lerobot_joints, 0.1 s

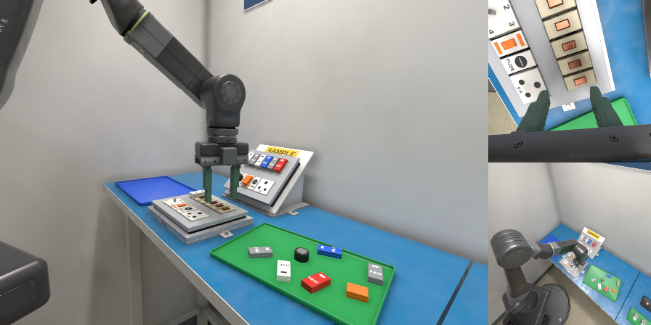R joints 34 37 89 0 53 -85, 423 -321 75, 0 1 -100, 78 -63 0, 51. Torso joints 453. Camera -59 -587 248, 90 40 -17, 41 -91 4
{"j1.pos": 33.9, "j2.pos": 37.3, "j3.pos": 89.5, "j4.pos": 0.4, "j5.pos": 53.2, "j6.pos": -85.3, "grip.pos": 46, "t1.pos": 452.6}

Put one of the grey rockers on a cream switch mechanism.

{"j1.pos": 41.2, "j2.pos": 38.7, "j3.pos": 87.2, "j4.pos": -0.2, "j5.pos": 54.0, "j6.pos": -85.3, "grip.pos": 46, "t1.pos": 452.6}
